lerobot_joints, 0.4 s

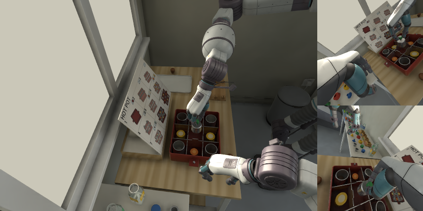R joints 99 15 -98 98 54 -51 44, 642 236 168, 0 0 -100, 62 78 0, 5, tips 21 39 153, 24 74 155, 9 55 79. L joints -2 66 23 117 69 -63 2, 549 514 214, 0 0 -100, -97 25 0, 44, tips 21 -26 153, 30 -90 155, 6 -90 154. Torso joints 506. Base. Camera 654 819 928, 18 -64 -74, -98 -18 -9
{"right_j1.pos": 99.2, "right_j2.pos": 14.6, "right_j3.pos": -98.0, "right_j4.pos": 97.7, "right_j5.pos": 53.8, "right_j6.pos": -51.5, "right_j7.pos": 43.7, "right_grip.pos": 4, "right_thumb_x.pos": 21.1, "right_thumb_y.pos": 39.3, "right_thumb_z.pos": 152.8, "right_index_x.pos": 23.9, "right_index_y.pos": 73.7, "right_index_z.pos": 154.7, "right_middle_x.pos": 8.8, "right_middle_y.pos": 55.2, "right_middle_z.pos": 78.8, "left_j1.pos": -2.1, "left_j2.pos": 66.1, "left_j3.pos": 22.8, "left_j4.pos": 117.3, "left_j5.pos": 68.6, "left_j6.pos": -62.6, "left_j7.pos": 2.2, "left_grip.pos": 37, "left_thumb_x.pos": 21.0, "left_thumb_y.pos": -26.2, "left_thumb_z.pos": 153.2, "left_index_x.pos": 30.3, "left_index_y.pos": -90.3, "left_index_z.pos": 154.5, "left_middle_x.pos": 5.7, "left_middle_y.pos": -90.0, "left_middle_z.pos": 154.3, "t1.pos": 506.1, "forward.pos": 0.0, "left.pos": 0.0, "turn_left.pos": 0.0}

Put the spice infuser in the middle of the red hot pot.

{"right_j1.pos": 95.7, "right_j2.pos": 14.0, "right_j3.pos": -99.8, "right_j4.pos": 95.2, "right_j5.pos": 50.2, "right_j6.pos": -48.9, "right_j7.pos": 43.9, "right_grip.pos": 0, "right_thumb_x.pos": 23.0, "right_thumb_y.pos": 52.8, "right_thumb_z.pos": 148.9, "right_index_x.pos": 25.7, "right_index_y.pos": 60.1, "right_index_z.pos": 150.3, "right_middle_x.pos": 8.8, "right_middle_y.pos": 55.3, "right_middle_z.pos": 78.7, "left_j1.pos": -2.1, "left_j2.pos": 66.1, "left_j3.pos": 22.9, "left_j4.pos": 117.3, "left_j5.pos": 68.6, "left_j6.pos": -62.7, "left_j7.pos": 2.2, "left_grip.pos": 37, "left_thumb_x.pos": 21.2, "left_thumb_y.pos": -26.1, "left_thumb_z.pos": 153.2, "left_index_x.pos": 30.3, "left_index_y.pos": -90.4, "left_index_z.pos": 154.5, "left_middle_x.pos": 5.7, "left_middle_y.pos": -90.1, "left_middle_z.pos": 154.2, "t1.pos": 506.1, "forward.pos": -0.1, "left.pos": 0.0, "turn_left.pos": 0.0}
